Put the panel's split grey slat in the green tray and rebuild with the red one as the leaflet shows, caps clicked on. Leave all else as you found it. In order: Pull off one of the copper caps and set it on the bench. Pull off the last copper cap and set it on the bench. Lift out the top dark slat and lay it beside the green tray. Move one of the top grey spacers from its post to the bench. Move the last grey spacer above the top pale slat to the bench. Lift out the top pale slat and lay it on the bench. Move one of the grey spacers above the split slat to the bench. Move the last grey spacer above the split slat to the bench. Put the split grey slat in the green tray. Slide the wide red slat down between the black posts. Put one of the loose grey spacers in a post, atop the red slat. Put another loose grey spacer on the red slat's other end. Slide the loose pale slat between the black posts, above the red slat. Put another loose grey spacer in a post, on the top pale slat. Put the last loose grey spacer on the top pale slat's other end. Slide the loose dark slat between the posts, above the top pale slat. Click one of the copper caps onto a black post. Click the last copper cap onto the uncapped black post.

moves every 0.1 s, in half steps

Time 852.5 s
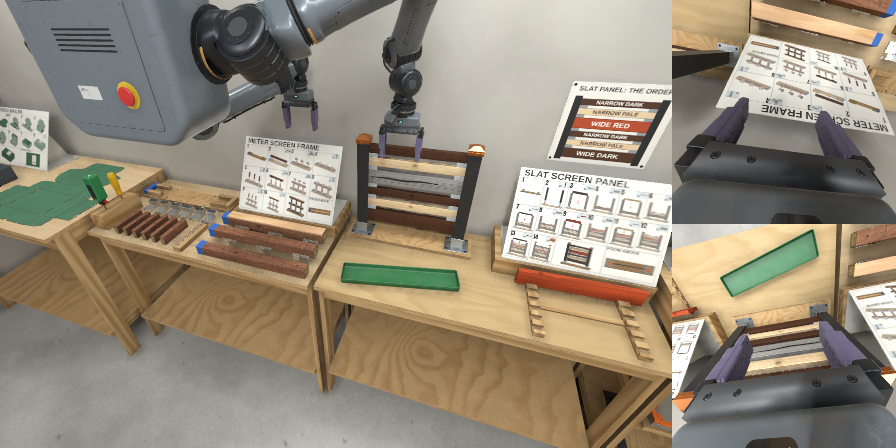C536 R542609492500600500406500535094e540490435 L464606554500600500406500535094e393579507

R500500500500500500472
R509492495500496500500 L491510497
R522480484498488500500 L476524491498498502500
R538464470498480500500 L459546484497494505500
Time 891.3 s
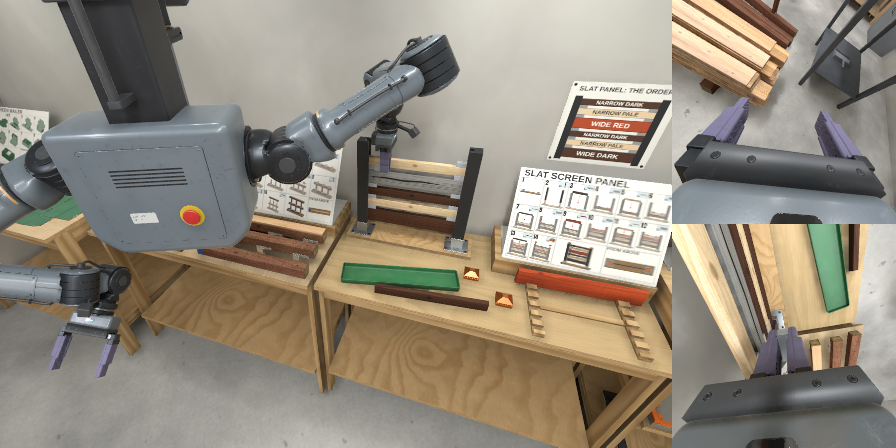C536 R534628510500600500466500406014e544535440 L342676364480559421403478508094e283608379

R524594460
R531600475e518540499
R533600479
R535600480
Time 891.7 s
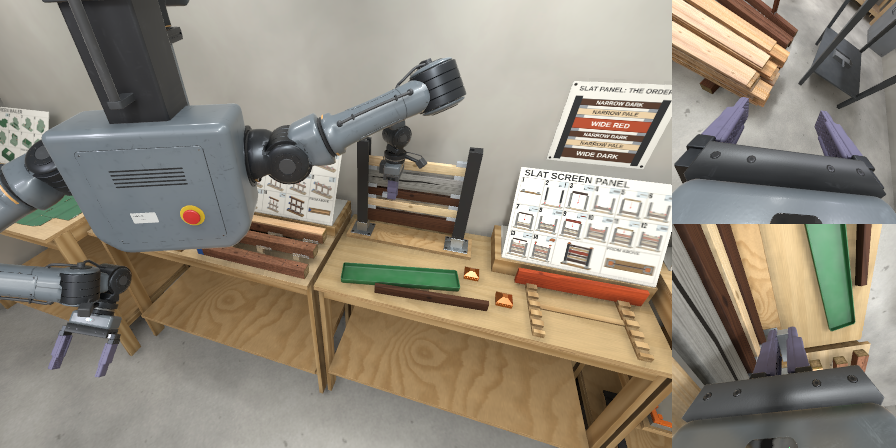C536 R541649503500600500466499406014e549545438 L342676364480559421403478508094e283608379

R535602480
R533600481
R533600481
R533602479
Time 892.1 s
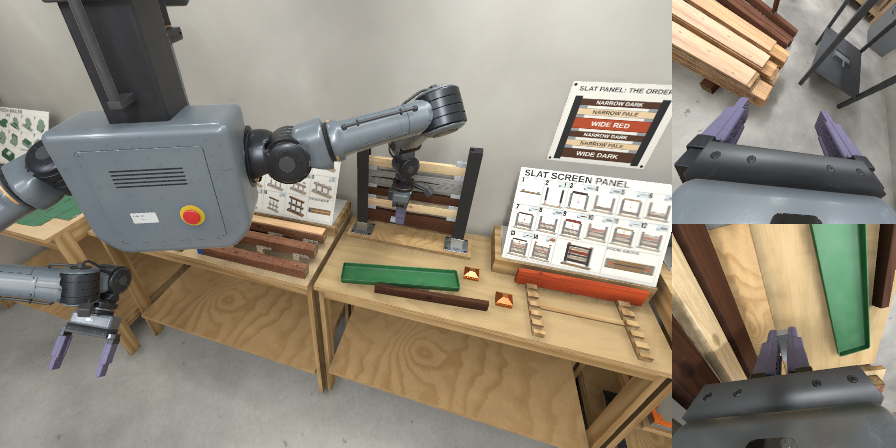C536 R548672498499600500466500406014e552558439 L342676364480559421403478508094e283608379

R533602479
R532600483
R524598488
R513594492
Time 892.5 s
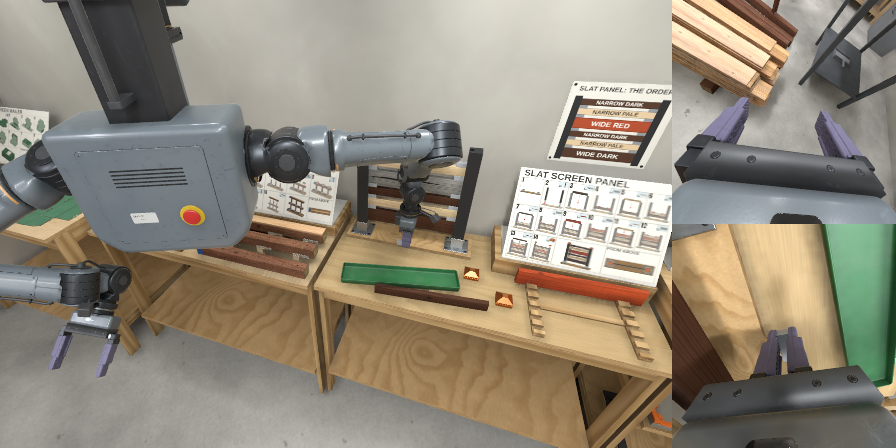C536 R555698494499600500466499406014e554577439 L342676364480559421403478508094e283608379

R504572497
R500546502502500498520
R500520502
R502504502500500500500
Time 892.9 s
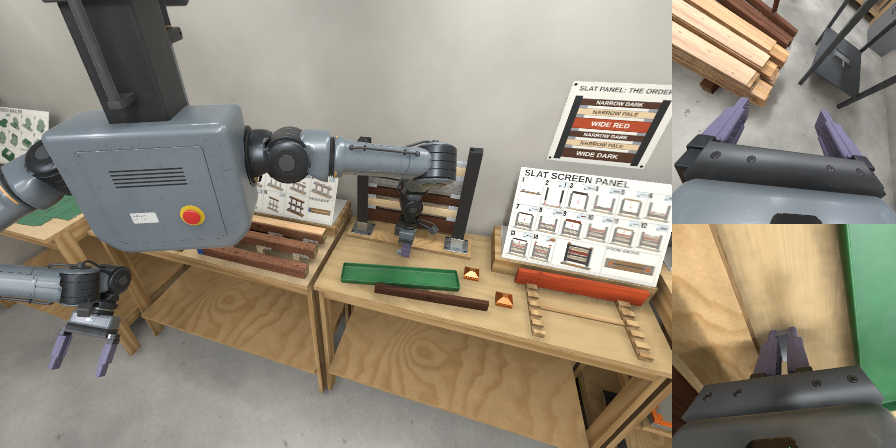C536 R555707494500600500466500406014e553589437 L342676364480559421403478508094e283608379

R502500500
hold
hold
R500500500
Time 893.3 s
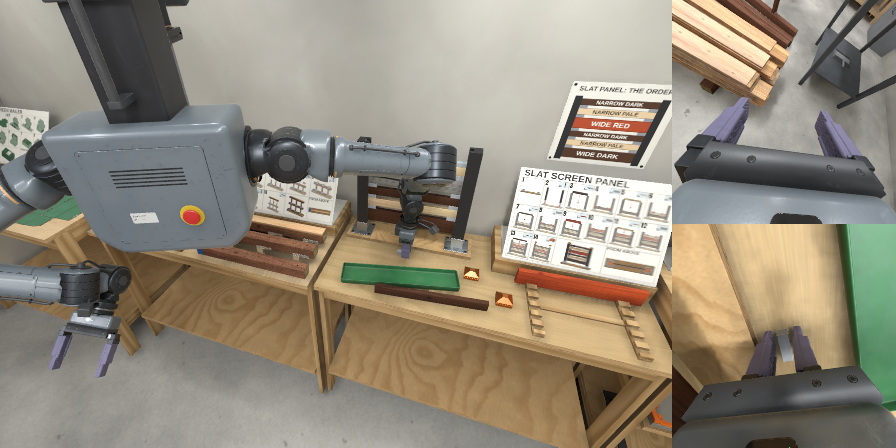C536 R556707494500600500466500406033e553589437 L342676364480559421403478508094e283608379

hold
hold
hold
R500480500
R500454500
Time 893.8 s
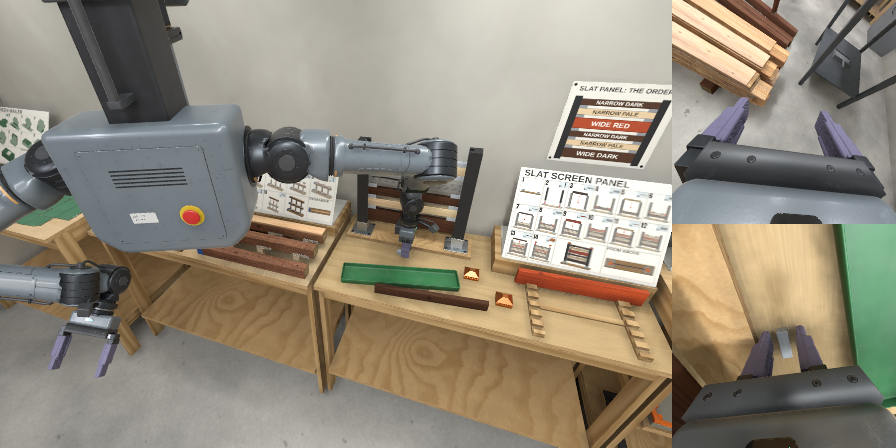C536 R555703494500600500466500406034e554587438 L341676364480559421403478508094e283608379

R506426501
R512406500
R520398499
R528398500
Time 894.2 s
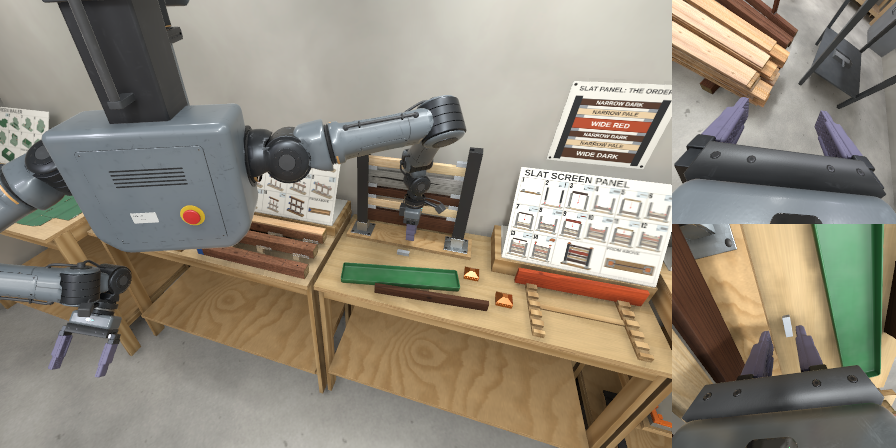C536 R558686494500600500466500406034e553564440 L342676364480559421403478508094e283608379

R532398499
R534398499
R534398499
R534400499
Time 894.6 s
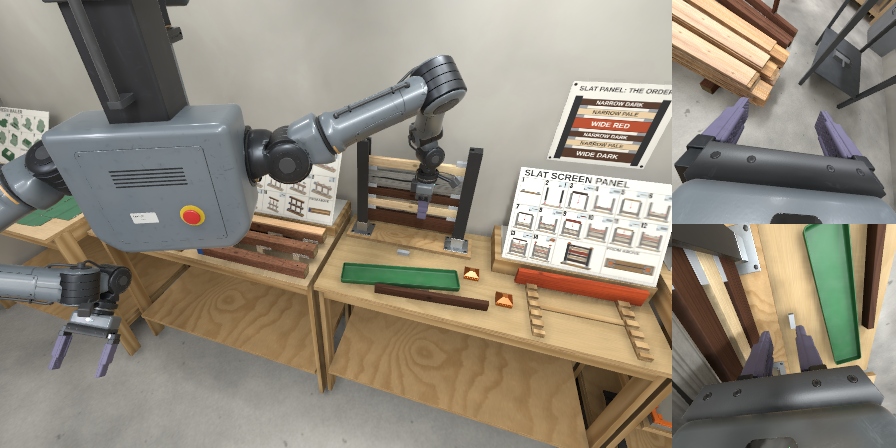C536 R567660494500600500466500406034e549544438 L342676364480559421403478508094e283608379

R534400499
R535398501
R532400499
R533400501e469448497
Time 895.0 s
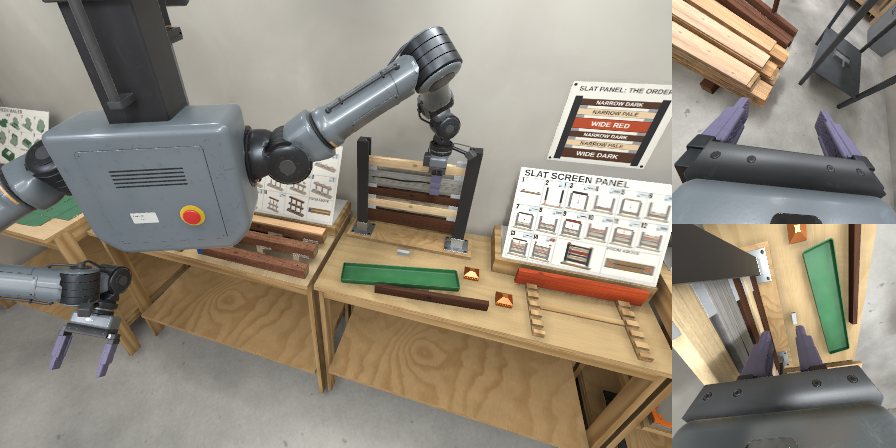C536 R574637493500600500466500406034e543532434 L342676364480559421403478508094e283608379

R535400501e466450503
R537402502
R541418514
R543438532
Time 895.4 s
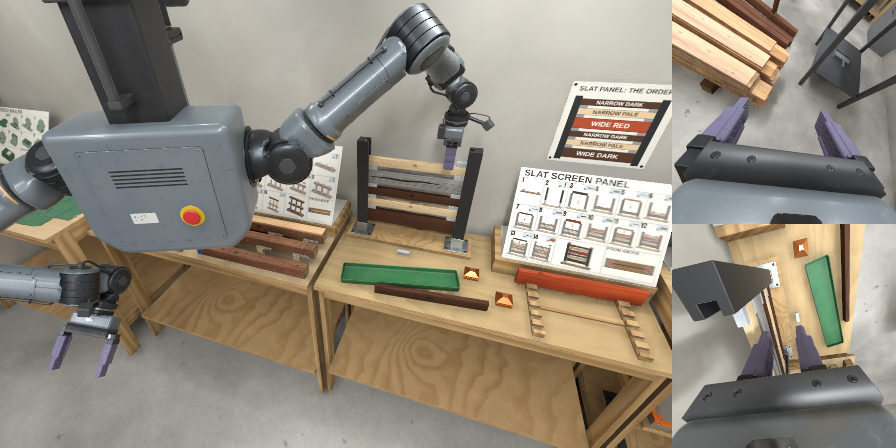C536 R583617496500600500466500406034e536522437 L342676364480559421403478508094e283608379

R548468549
R547494557
R538522537
R528538512
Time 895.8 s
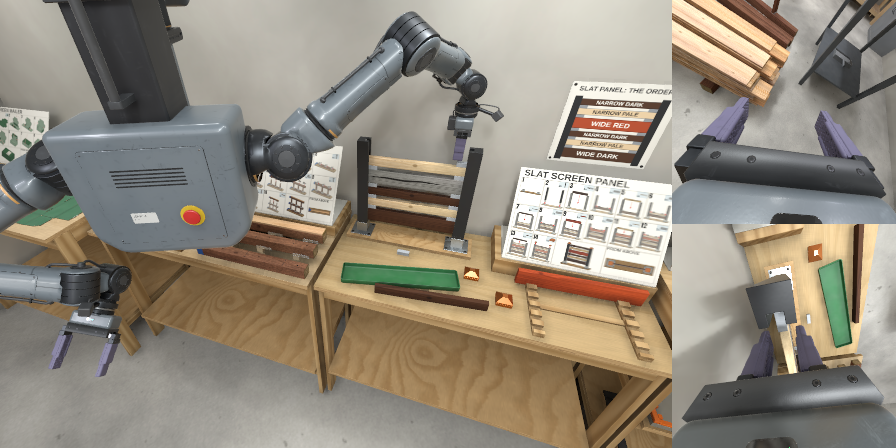C536 R591616505500600500466500406034e536527451 L342676365480559421403478508094e283608379

R518540499
R510534497
R504520499
hold
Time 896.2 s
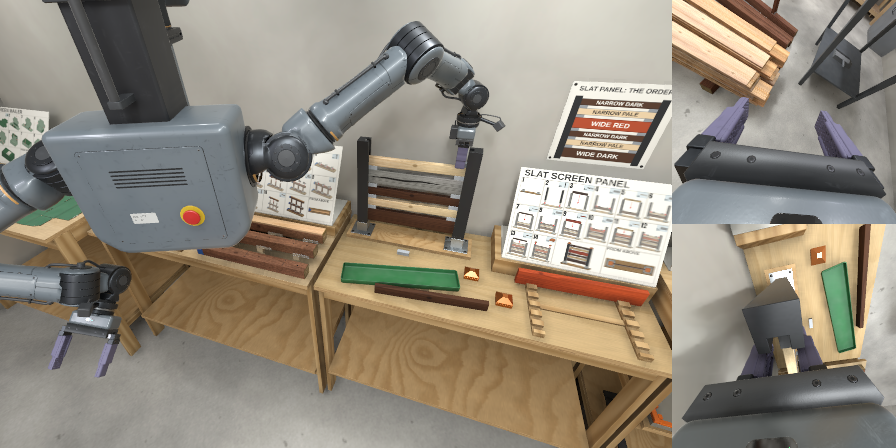C536 R594623505500600500466500406034e539531452 L342676364480559421403478508094e283608379

hold
R500500500500500500466
hold
hold
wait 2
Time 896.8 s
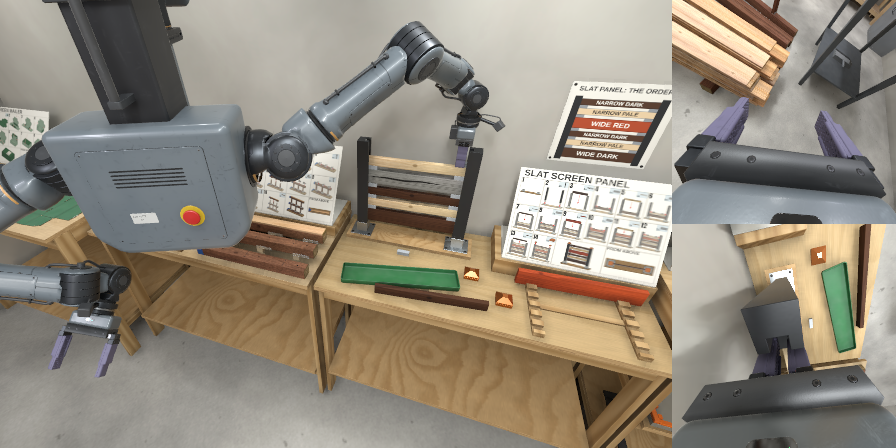C536 R594623505500600500466500406015e539531452 L342676364480559421403478508094e283608379

hold
hold
hold
R483492507
R467486509
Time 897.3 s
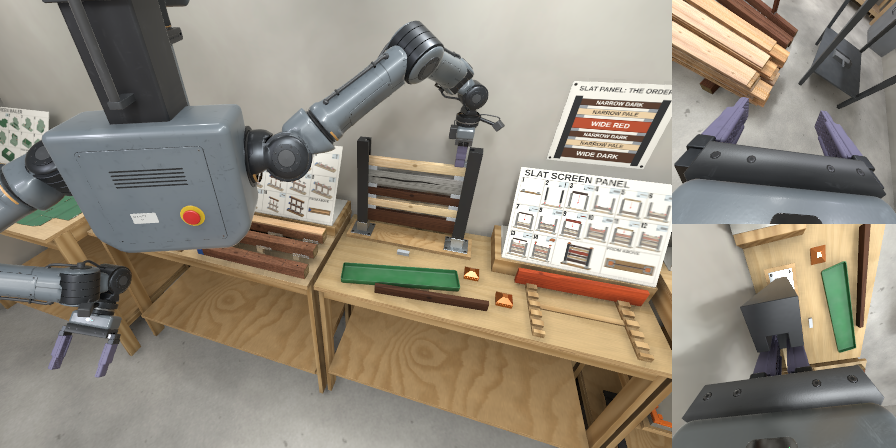C536 R592623505500600500466500406014e538530452 L342676364480559421403478508094e283608379

R463484496
R464486473
R469502446
R476524425
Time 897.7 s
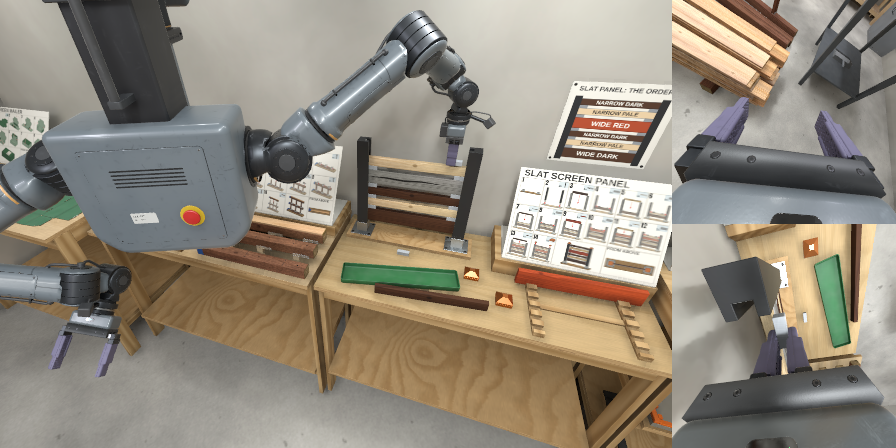C536 R585620502500600500466500406014e538526442 L342676364480559421403478508094e283608379

R484550420e510502432
R491570431e514514449
R501588455e525534476
R511600478e531550501
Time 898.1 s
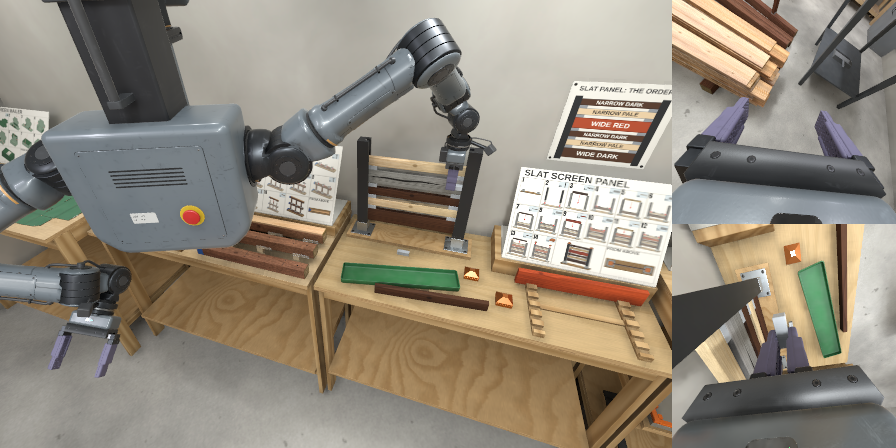C536 R583636485500600500466500406014e542529431 L342676364480559421403478508094e283608379

R519606489
R519606491
R517604491
R519606491
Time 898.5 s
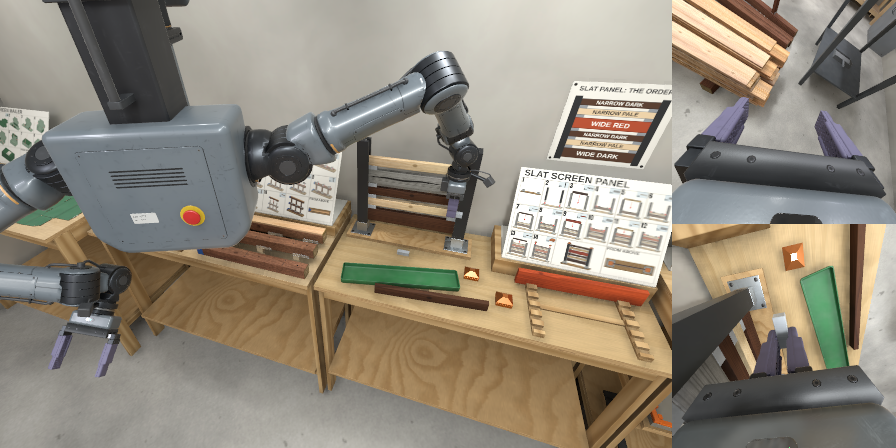C536 R586656483499600500466500406014e549544435 L342676364480559421403478508094e283608379

R519606493
R517606493
R517606493
R517606493
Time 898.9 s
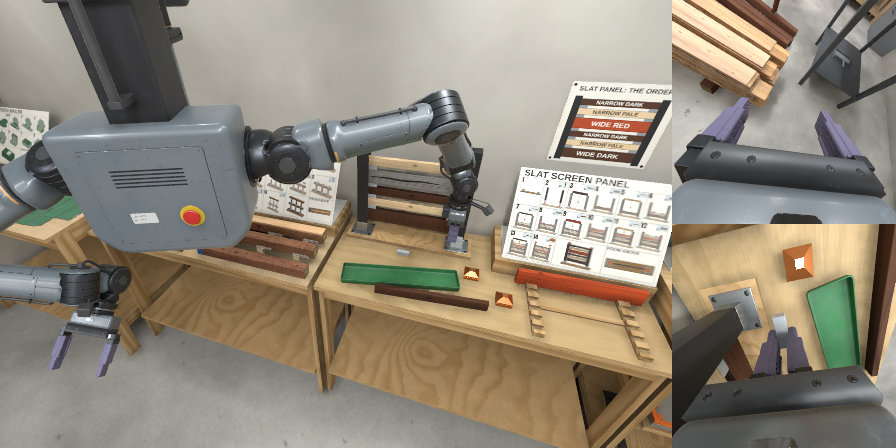C536 R590680481499600500466499406014e554564438 L342676364480559421403478508094e283608379

R514604496
R508596499
R502572498
R500544500500500498520
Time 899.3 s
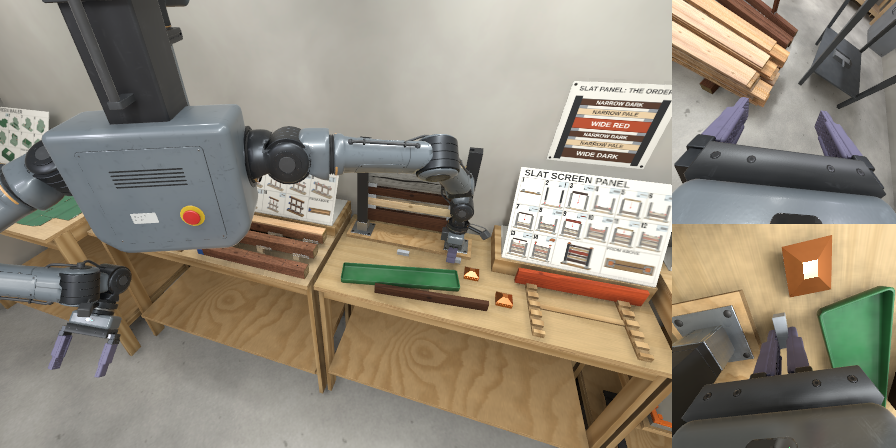C536 R592704480499600500466500406014e554586437 L341676364480559421403478508094e283608379

R502520502
R502506502
hold
hold
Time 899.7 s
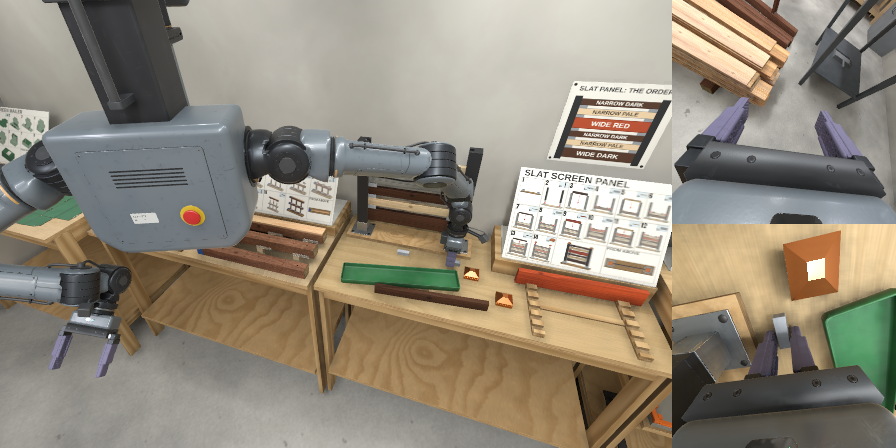C536 R592707480500600500466500406029e553589438 L342676364480559421403478508094e283608379

hold
hold
hold
hold
R500478500
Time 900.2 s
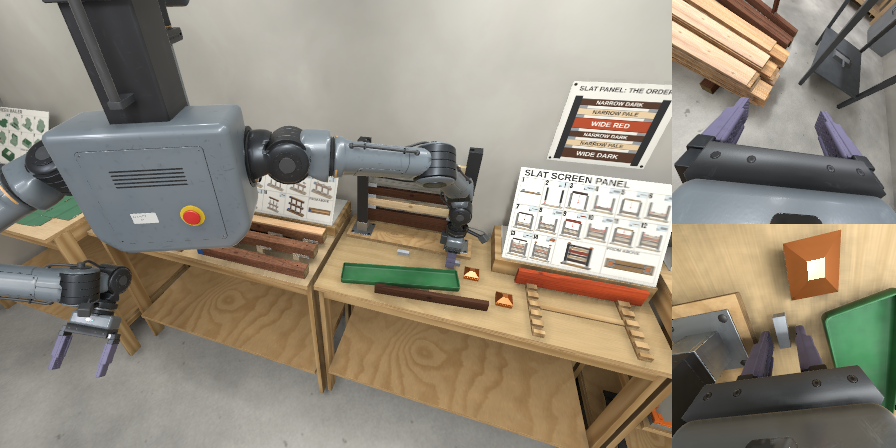C536 R592707480500600500466500406034e553589438 L342676364480559421403478508094e283608379

R500452502
R497424505
R485404510
R472398518
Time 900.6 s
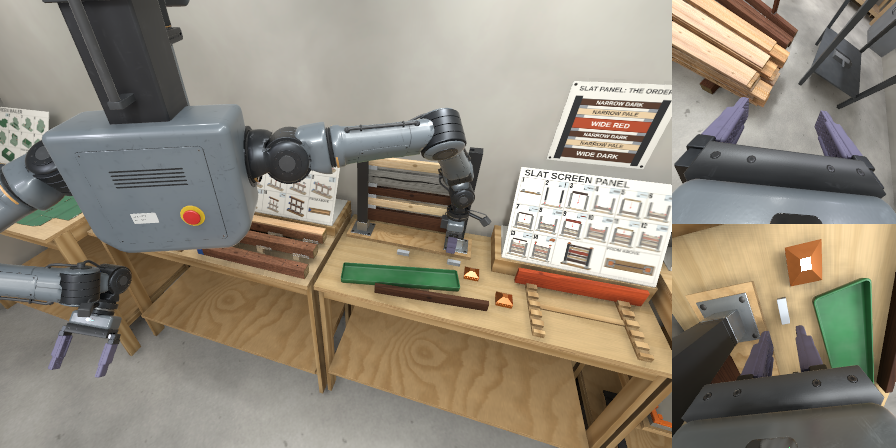C536 R590688482501600500466500406034e554571438 L342676364480559421403478508094e283608379

R461400522
R457402525
R458402529
R458402529
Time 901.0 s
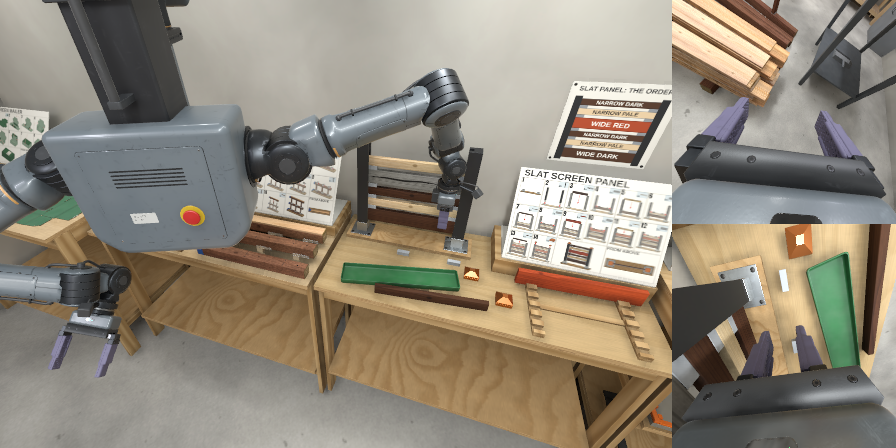C536 R581666488501600500466500406034e551550437 L342676364480559421403478508094e283608379

R458402529
R456402529
R456402529
R458402531
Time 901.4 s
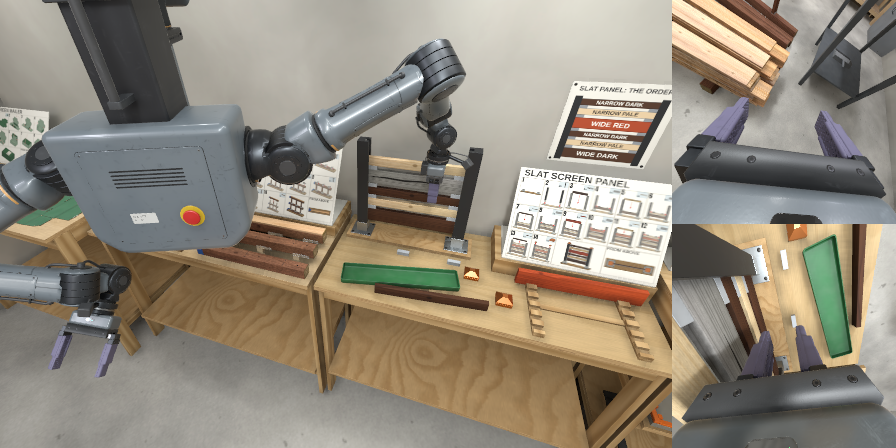C536 R572647493501600500465500406034e545537434 L342676364480559421403478508094e283608379

R458402531
R458402529e469448497
R460406532e468452505
R469424549e476468526
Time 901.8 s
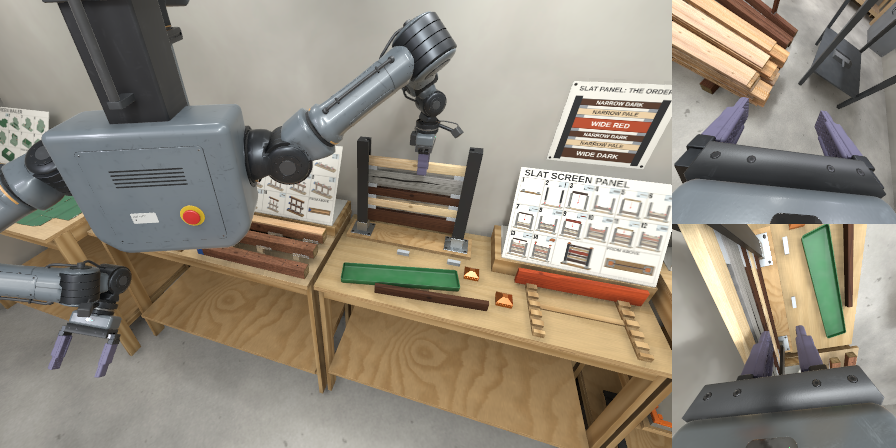C536 R562623501501600500466500406034e539526434 L342676364480559421403478508094e283608379

R480448566e481482547
R493476574e487496563
R502500568e492508566
R505526544e503518544
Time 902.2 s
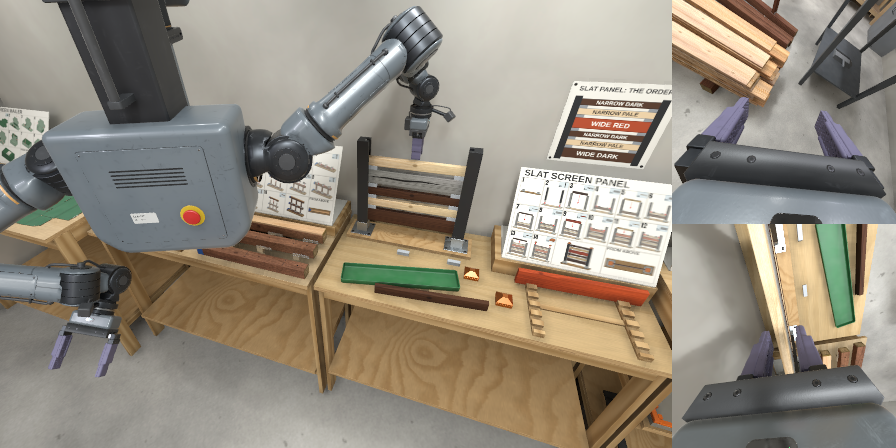C536 R561619515500600499466500406034e536524447 L342676364480559421403478508094e283608379

R503546518e513524520
R501550504e515524508
R500542500e512520502
R500524500502500500500e508512499
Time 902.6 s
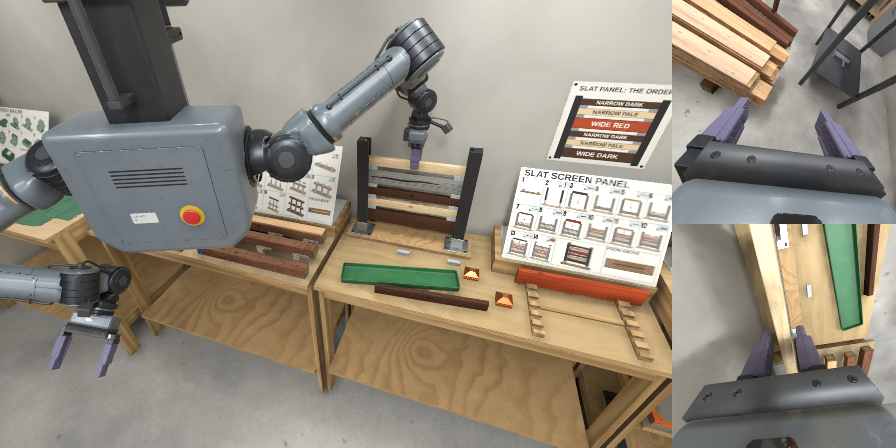C536 R561629517500600500466500406034e538529450 L342676364480559421403478508094e283608379

hold
hold
R500500500500500500466
hold
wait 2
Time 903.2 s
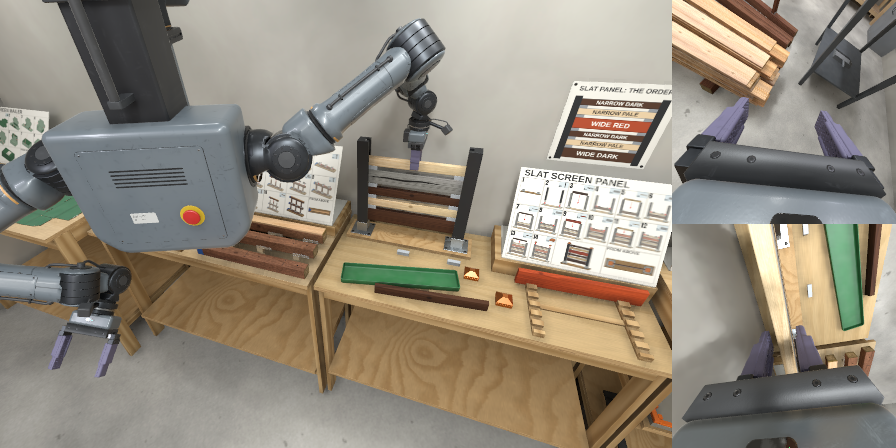C536 R561629517500600500466500406033e539530450 L342676364480559421403478508094e283608379

hold
hold
hold
hold
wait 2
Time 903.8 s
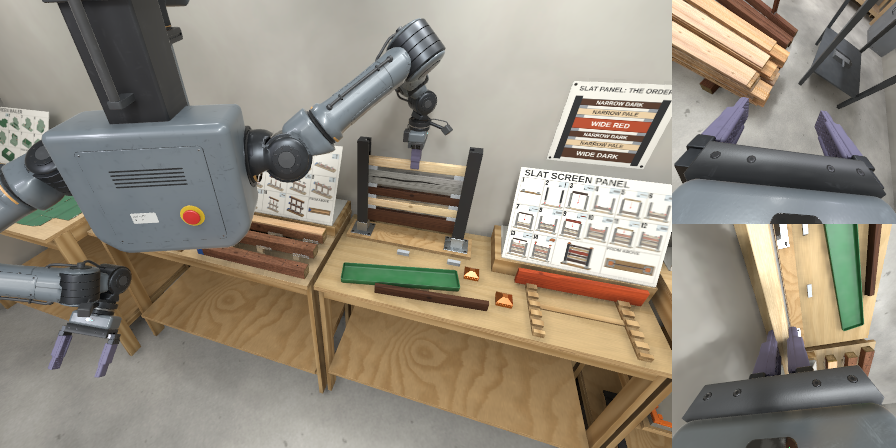C536 R561629517500600500465500406015e539529450 L342676364480559421403478508094e283608379

R500480502
R500458502
R502434502
R502422500
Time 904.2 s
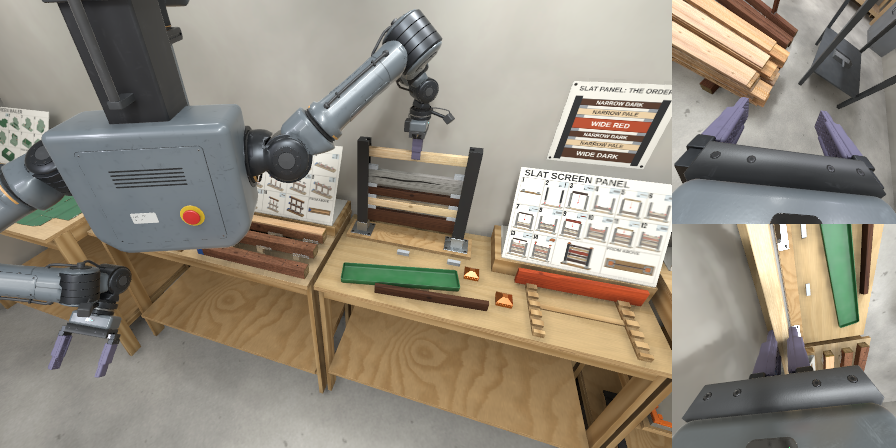C536 R561621517500600500466500406015e536526449 L342676364480559421403478508094e283608379

R500414500
R498418498
R495432491
R488452476e491482471
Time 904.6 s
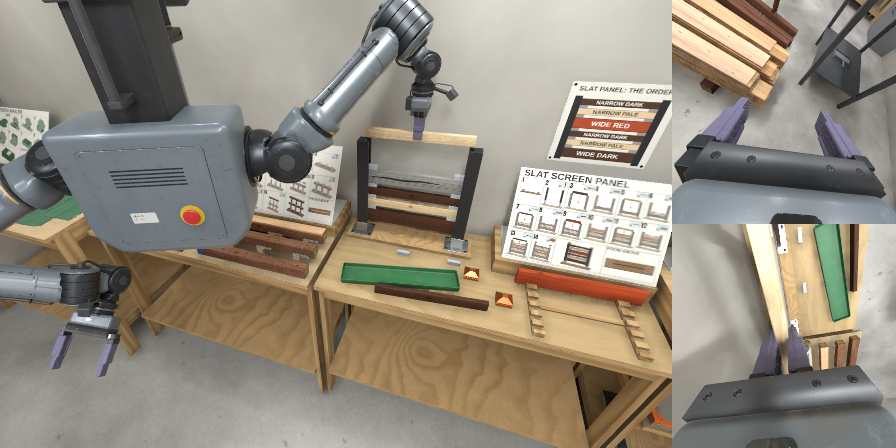C536 R560603516500600500466500406015e530518446 L342676364480559421403478508094e283608379

R476480449500496500500e511498442
R469508432500494500500
R471544440498494502500
R476570459498494502500
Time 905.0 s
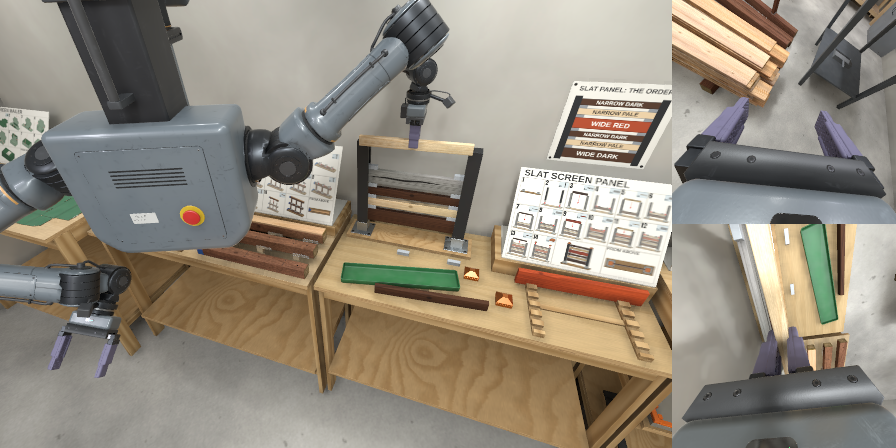C536 R555605504500600500469500405015e534519432 L342676364480559421403478508094e283608379

R482588472500494500500
R484598476500496500500
R483602478500496500500
R485600480500494500500
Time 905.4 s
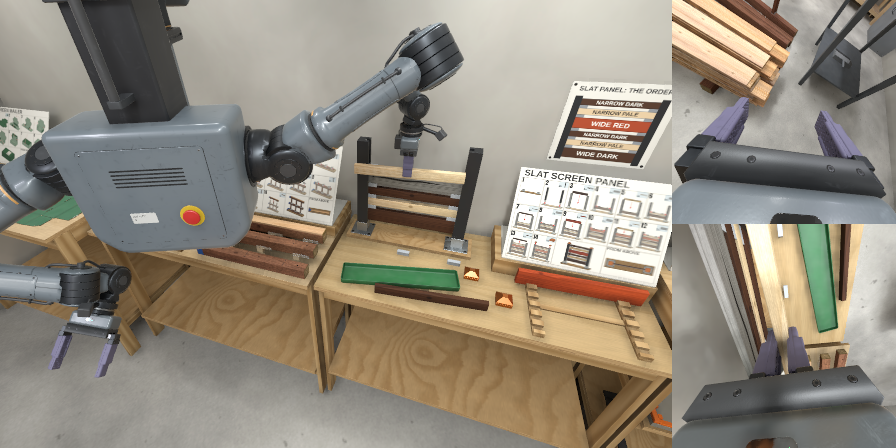C536 R550629497500600500473500404015e541529429 L342676364480559421403478508094e283608379

R485598480500494500500
R485598480500494500500
R485598480500494500500
R485600480502494500500e515532520
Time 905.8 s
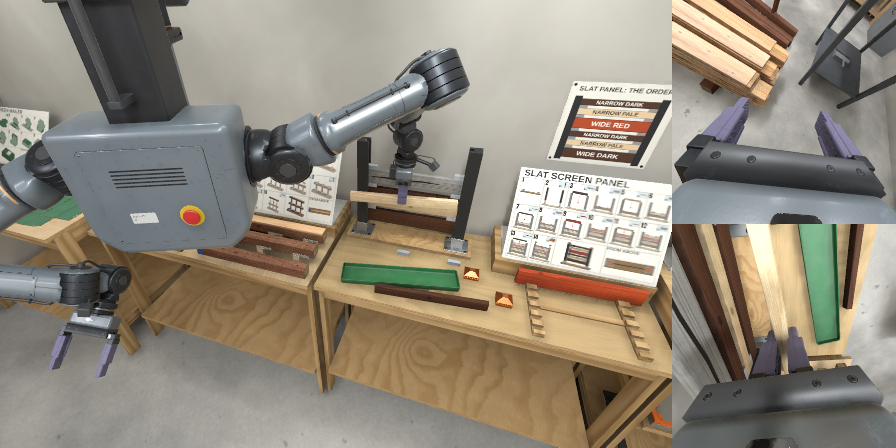C536 R547652493500600500478500402015e547539431 L342676364480559421403478508094e283608379

R485600480502494500500e514534524
R484598478500496498500
R485598480500496498500
R485600480500494500500
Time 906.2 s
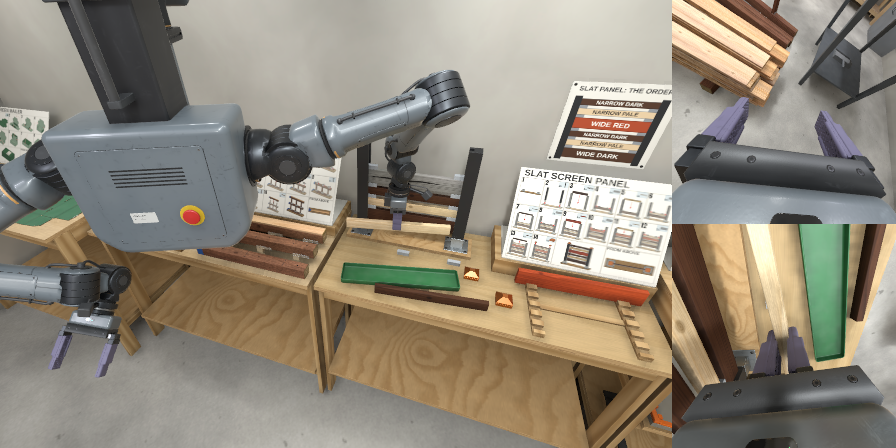C536 R544671489500600500481500402015e551551435 L342676364480559421403478508094e283608379

R487600482502494500500
R490600485502496500500
R493596493500498500500
R497590496
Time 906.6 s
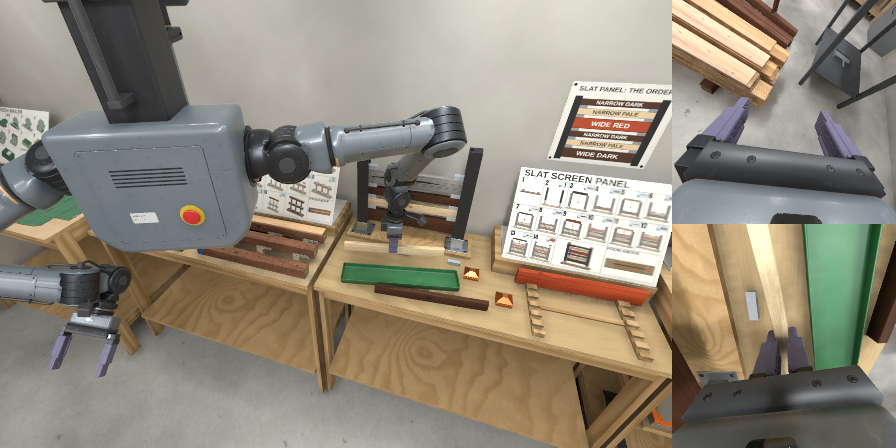C536 R541697486500600500484500401015e554569438 L342676364480559421403478508094e283608379

R500566500
R500542500500500500519
R500518500
hold
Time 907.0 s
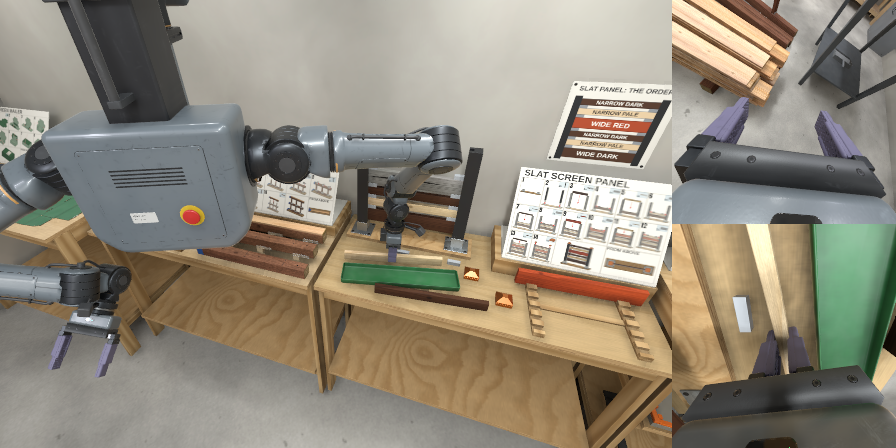C536 R541705486500600500484500401023e554580438 L342676364480559421403478508094e283607379

R502500500
hold
R500500500
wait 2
R500480500
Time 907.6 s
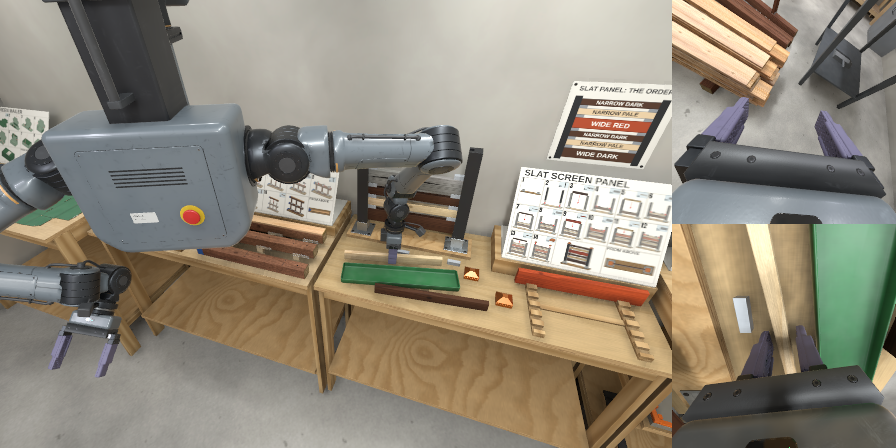C536 R542705486500600500484500401034e554579438 L342676364480559421403478508094e283608379

R498456502
R499428506
R496408511501502504500
R489402522501506508500
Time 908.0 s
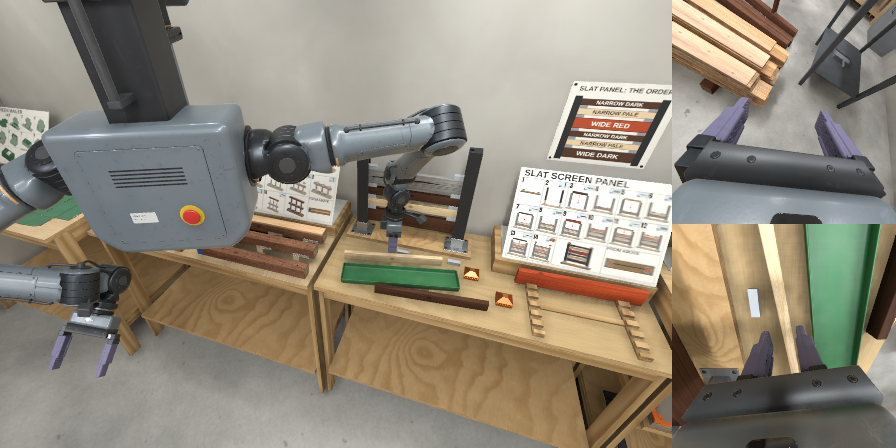C536 R541693487500600500484500401034e554565437 L342676364480559421403478508094e283608379

R483402533502508512500
R479404538502508512500
R477404538502508512500
R479404538502508514500
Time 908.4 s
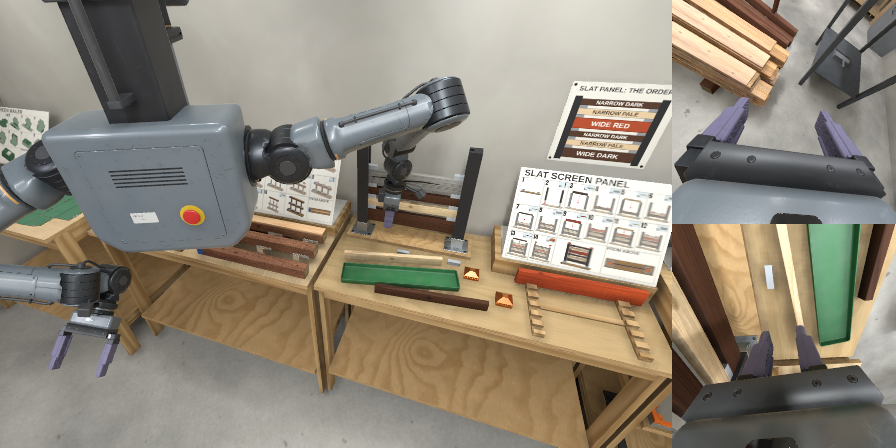C536 R537671494492600502478500402034e551552435 L342676364480559421403478508094e283608379

R479404538502506514500
R479402538504508514500
R480404540504508514500
R482406543504508512500e490476498
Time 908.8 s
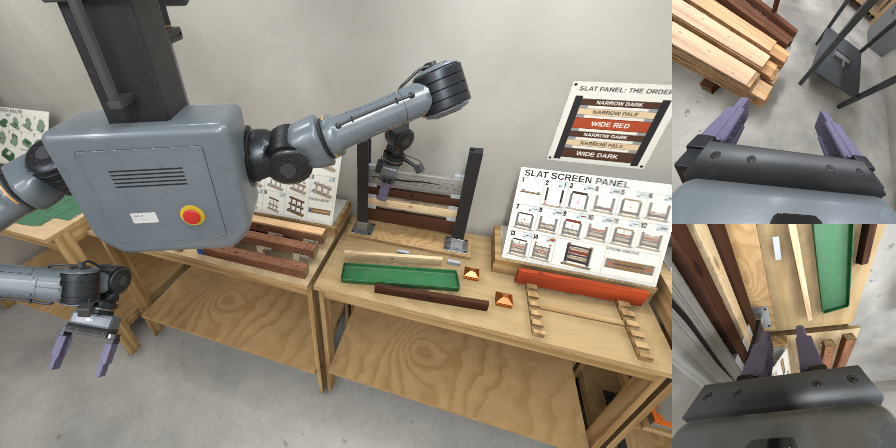C536 R532646503481598506472501404034e549544431 L342676364480559421403478508094e283608379

R486410551502508512500e492482511
R494424568502506512500e497494531
R502442581503504510500e496498551
R508462580503504508500e491494558
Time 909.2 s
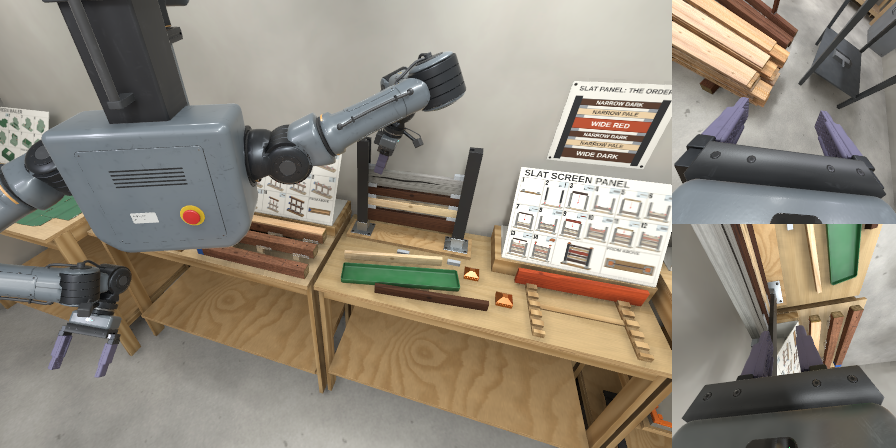C536 R530629518474596509467500406034e548542438 L342676364480559421403478508094e283607379

R508480568503504506500
R499508545
R489530524
R489538510
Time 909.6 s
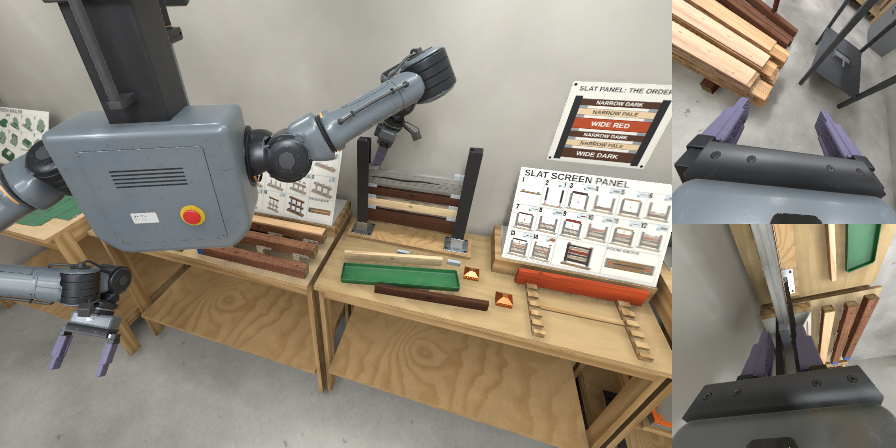C536 R530629528471595511466500406034e546541447 L342676364480559421403478508094e283608379

R492534503
R496518501
hold
R500500500
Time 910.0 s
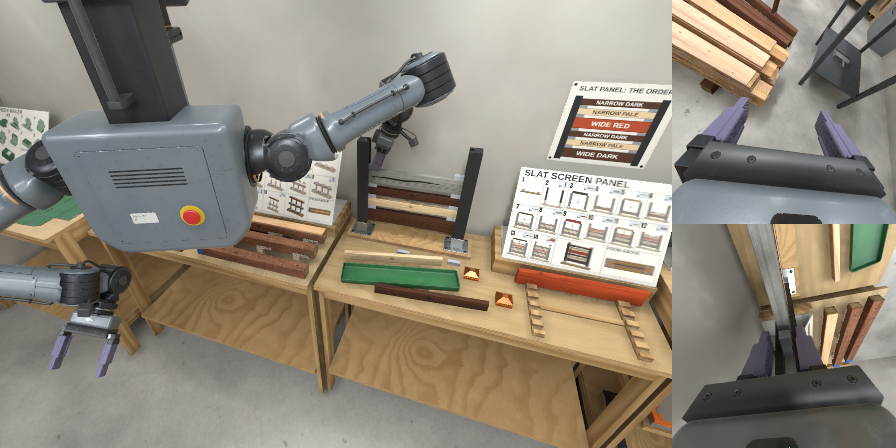C536 R529634529471595511466500406034e546543448 L342676364480559421403478508094e283608379

R500502500500500500466
hold
hold
hold
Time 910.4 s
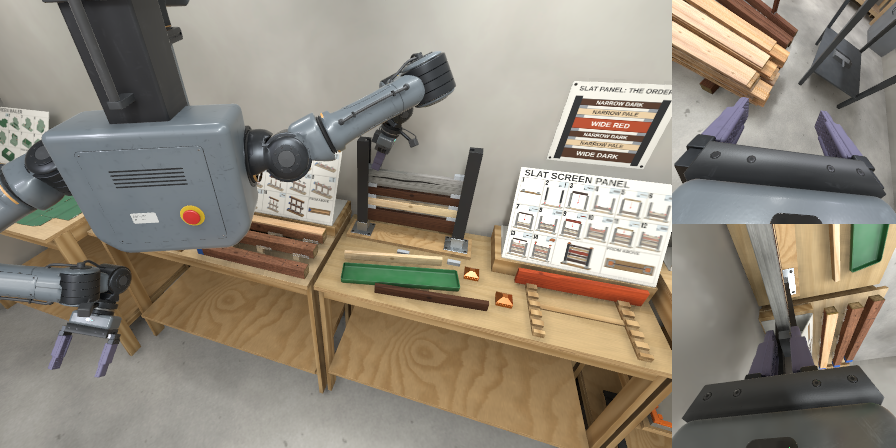C536 R529634529471595511466500406015e546543448 L342676364480559421403478508094e283608379

hold
hold
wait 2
R517492493
R532486485
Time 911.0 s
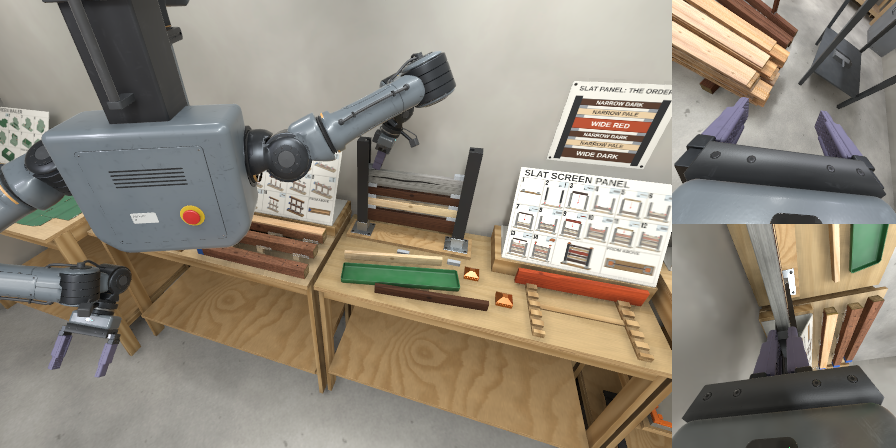C536 R530634529471595511466500406014e546543448 L342676364480559421403478508094e283608379

R528482473
R516486459
R499506438
R485532425e512516435
